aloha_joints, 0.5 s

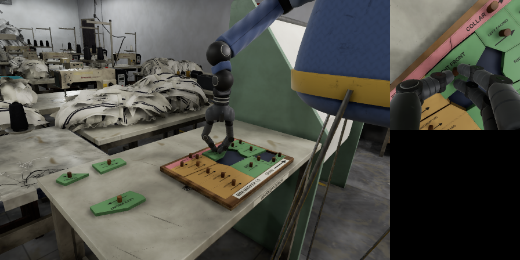R joints 86 43 -126 121 -58 -22 -60, 532 -240 48, 0 -2 -100, -73 -68 1, 1, tips 0 -13 176, 15 13 178, -15 8 177. Torso joints 902. Base. Camera 47 505 427, 59 -73 -33, -76 -64 5
[1.493, 0.749, -2.194, 2.105, -1.012, -0.390, -1.055, 0.01, 0.000, -0.013, 0.176, 0.015, 0.013, 0.178, -0.015, 0.008, 0.177, 0.902, 0.000, 0.000, 0.000]

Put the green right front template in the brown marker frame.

[1.485, 0.744, -2.193, 2.093, -1.006, -0.392, -1.061, 0.00, 0.000, -0.010, 0.175, 0.015, 0.009, 0.177, -0.015, 0.008, 0.177, 0.902, 0.000, 0.000, 0.000]
